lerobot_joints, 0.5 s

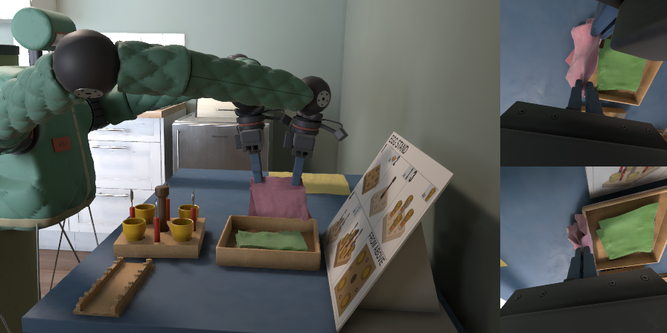R joints 114 31 -115 84 -61 85 38, 863 -151 136, -14 4 -99, 13 -99 -6, 3. L joints 108 13 -99 92 98 -81 86, 770 -159 137, 15 -3 -99, 13 -99 5, 8. Torso joints 461. Base. Camera 994 -1276 419, -21 95 -22, 98 22 2
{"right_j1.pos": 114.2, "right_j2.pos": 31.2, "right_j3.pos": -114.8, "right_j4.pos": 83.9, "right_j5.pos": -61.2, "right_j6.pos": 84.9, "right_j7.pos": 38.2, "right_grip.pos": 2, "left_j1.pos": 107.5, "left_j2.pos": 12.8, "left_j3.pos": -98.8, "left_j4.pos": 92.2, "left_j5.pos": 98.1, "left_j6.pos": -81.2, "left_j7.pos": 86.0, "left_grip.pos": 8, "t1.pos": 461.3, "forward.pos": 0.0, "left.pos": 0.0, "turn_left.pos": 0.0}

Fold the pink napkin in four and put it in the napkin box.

{"right_j1.pos": 112.5, "right_j2.pos": 35.1, "right_j3.pos": -114.1, "right_j4.pos": 83.8, "right_j5.pos": -61.0, "right_j6.pos": 83.8, "right_j7.pos": 34.5, "right_grip.pos": 0, "left_j1.pos": 105.9, "left_j2.pos": 8.5, "left_j3.pos": -98.7, "left_j4.pos": 88.3, "left_j5.pos": 97.1, "left_j6.pos": -80.9, "left_j7.pos": 86.5, "left_grip.pos": 4, "t1.pos": 461.1, "forward.pos": 0.0, "left.pos": 0.0, "turn_left.pos": 0.0}
